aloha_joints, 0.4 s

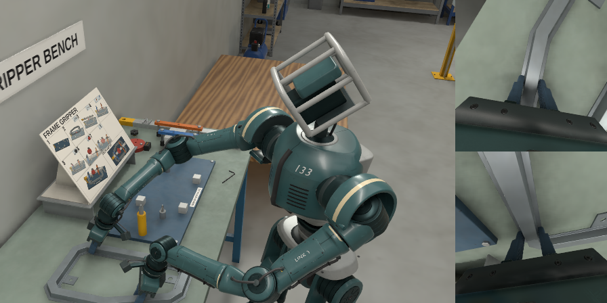R joints 60 42 -77 66 -130 67 -108, 595 -376 18, 29 -25 -92, 65 76 -1, 29. L joints 54 -6 -73 60 -146 70 42, 539 -103 18, 36 -14 -92, -36 -93 0, 29. Torso joints 485. Base. Camera 786 801 1086, -43 -74 -51, -88 48 5
[0.951, -0.097, -1.279, 1.039, -2.540, 1.222, 0.739, 0.26, 1.054, 0.737, -1.338, 1.160, -2.261, 1.164, -1.891, 0.27, 0.485, 0.000, 0.000, 0.000]

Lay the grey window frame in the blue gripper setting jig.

[0.985, -0.036, -1.259, 1.152, -2.493, 1.284, 0.696, 0.00, 1.086, 0.784, -1.327, 1.288, -2.260, 1.272, -1.801, 0.00, 0.486, 0.000, 0.000, 0.000]
